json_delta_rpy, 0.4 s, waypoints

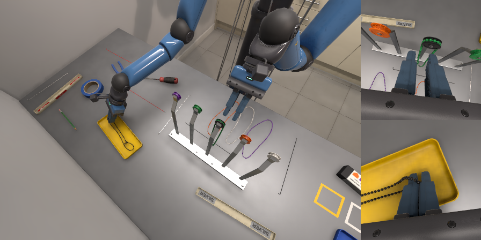R 638 -486 31, 48 -32 -82, -54 -84 1, 6. L 531 11 294, 64 -8 -77, -13 -99 0, 18. Base. Camera 785 4 712, -37 -25 -90, -45 89 -6

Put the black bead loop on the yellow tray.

{"right": {"position": {"x": 0.1, "y": 0.1, "z": 0.0}, "grip": 0.19}, "left": {"position": {"x": 0.5, "y": 0.0, "z": -0.6}, "rotation": {"roll": -0.2, "pitch": -0.1, "yaw": 0.0}}, "base": {"forward": 0.2, "left": -0.2, "turn_left": 0.0}}
